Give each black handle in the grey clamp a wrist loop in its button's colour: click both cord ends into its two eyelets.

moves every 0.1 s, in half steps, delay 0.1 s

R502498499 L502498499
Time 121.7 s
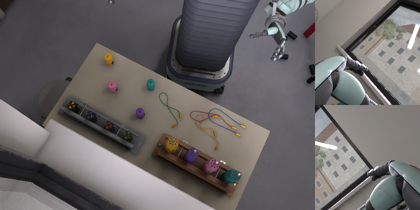C573 R474745427559489420421474445081t513490603i518589604m503590605e481737542 L588732374420483443441515579081t513510603i518411604m503411605e663763461

Rm500499500
Ri498500500m500484499
Ri496500500m500463488
Ri496500500m501452468
Ri497500500m502463463
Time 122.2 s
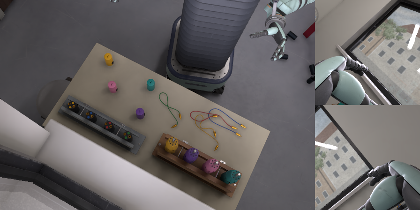C573 R474745427559489420421474445074t513490603i515589604m503563600e481737542 L588732374420483443441515579081t513510603i518411604m503411605e664763461

Rm501483472
hold
Rm500498494
Rm500500496
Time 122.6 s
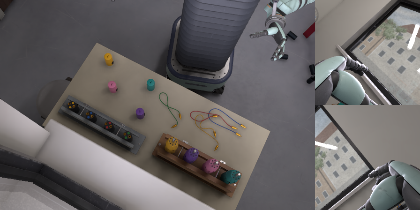C573 R474745427559489420421474445061t513490603i513589604m505537566e481737542 L588732374420483443441515579081t513510603i518411604m503411605e664763461

Lm500501500
Li498500500m500516499
Li496500500m500537488
Li496500500m501547468
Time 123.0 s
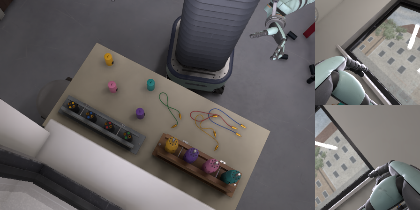C573 R474745427559489420421474445061t513489603i513589604m505537563e481737542 L588732374420483443441515579081t513510603i517411604m503420605e664763461

Li497500500m502537463
Lm501517472
hold
Lm500502494
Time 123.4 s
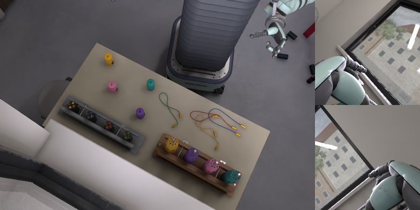C573 R474745427559489420421474445061t513489603i513589604m505537563e481737542 L588732374420483443441515579061t513510603i513411604m505463568e664763461

Lm500500496
R499498498
R495502487505504502500
R488510468512508505500e488510482
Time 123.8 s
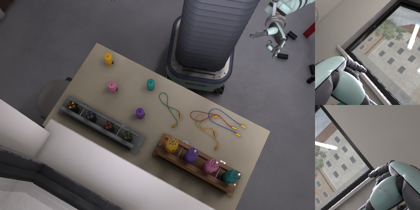C573 R474745427559490420420474445061t513489603i513589604m505537563e481737542 L588732374420483443441515579061t513511603i513411604m505463563e664763461

R480522450519510506500e476514468
R478532433527510508500e472518456
R484538423537504510500e468522444
R494542417545496512500
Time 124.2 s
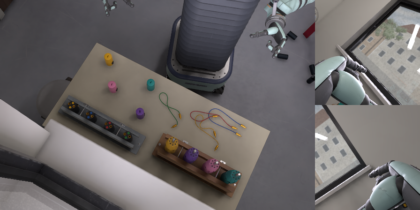C573 R470752414553506416418479447061t513489603i513589604m505537563e477740535 L588731374420483443441515579061t513511603i513411604m505463563e664763461

R510544417549486515500e462520425
R532538424551472518500e464516419
R556526439547456520500e464510415
R568510457542444523500e464502415
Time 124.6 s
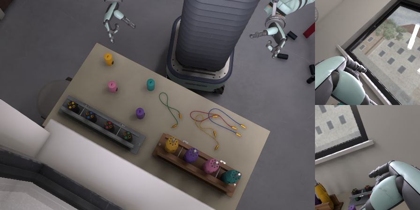C573 R474762397563541434430491429061t513489603i513589604m505537563e468745518 L588732373420483443441515579061t513511603i513411604m505463563e663763461

R573494475533434523500e465494417
R570480492521430523500e468488422
R562468506514430522500e474484430
R549464515508436519500e479482439
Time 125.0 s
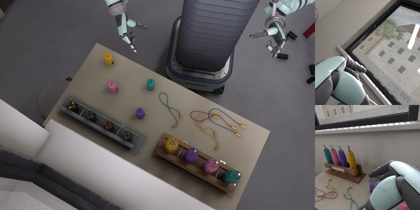C573 R490762394575563479473500404061t513489603i513589604m505537563e461744501 L588732373420483443441515579061t513511603i513411604m505463563e663763460

R536466517500446513500e484484452
R524474515498460510500e488490465
R512484510498476505500
R506492506
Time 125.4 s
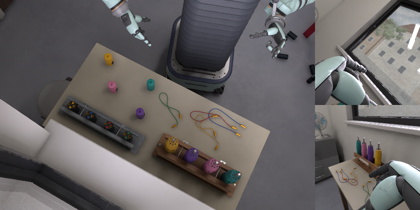C573 R496756398571570507509500400061t513489603i513589604m505537563e458741490 L588732373420483443441515579061t513511603i513411604m505463563e663763461

hold
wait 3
R503496501
R503494501
hold
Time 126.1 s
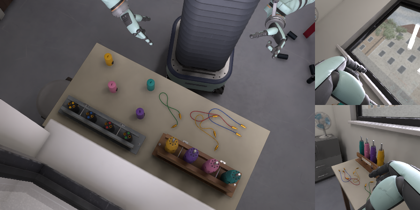C573 R497756398571570508511500401061t513489603i513589604m505537563e457741489 L588732373420483443441515579061t513511603i513411604m505463563e663763461

hold
R504496503
hold
R501502502t500503501i500498501 L505498502499502498500t500497501i500502501
